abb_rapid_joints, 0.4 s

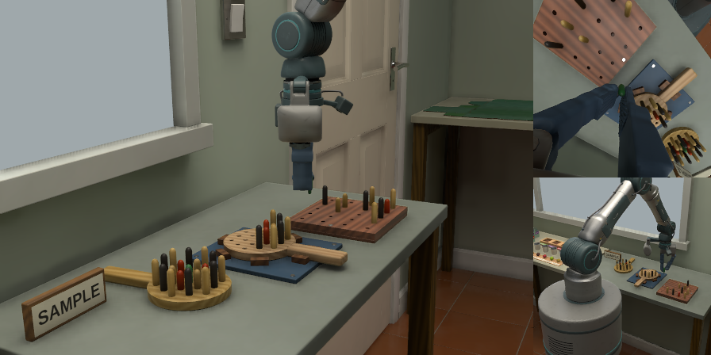R joints 18 49 95 1 36 -35, 591 -177 918, 0 1 -100, -29 96 1, 8. Torso joints 282. Base. Camera 236 839 1200, 37 -90 -25, -93 -38 -2
MoveAbsJ [17.6,48.7,94.8,0.6,36.5,-34.8], vmax, fine, tool0;
g_MoveTo 8.4;
Set_torso [282.0];
Set_base [0.0,0.0,0.0];

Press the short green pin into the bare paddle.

MoveAbsJ [8.4,50.6,90.1,1.5,39.6,-33.8], vmax, fine, tool0;
g_MoveTo 0.0;
Set_base [0.2,0.0,0.0];
